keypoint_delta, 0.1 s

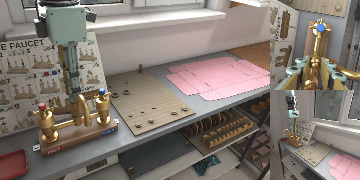R -166 338 486, 0 100 0, 51 0 -86, 26. Camera 1303, 3 56 83, 100 -5 0

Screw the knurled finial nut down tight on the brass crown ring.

R500500500517500498483500502
